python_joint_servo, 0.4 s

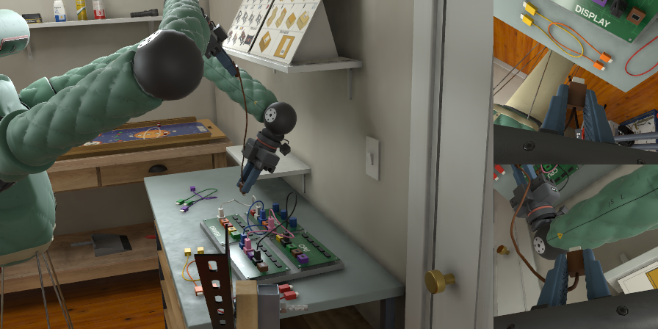R joints 121 46 -88 122 -94 90 -84, 677 -131 578, 59 2 -80, 26 94 21, 19. L joints 112 3 -118 84 -39 86 76, 679 -169 266, -49 12 -86, 14 -96 -22, 19. Torso joints 774. Base. Camera 262 -1561 745, 28 92 -28, 95 -31 -5
right.servo_j([2.120, 0.801, -1.534, 2.127, -1.641, 1.563, -1.474])
right.gripper.move(0.019)
left.servo_j([1.951, 0.052, -2.063, 1.469, -0.681, 1.496, 1.329])
left.gripper.move(0.019)
torso.move(0.774)
base.move(0.000, 0.000, 0.000)

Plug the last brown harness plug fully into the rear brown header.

right.servo_j([2.043, 0.854, -1.611, 2.216, -1.719, 1.503, -1.507])
right.gripper.move(0.000)
left.servo_j([1.897, 0.035, -2.055, 1.318, -0.691, 1.560, 1.204])
left.gripper.move(0.000)
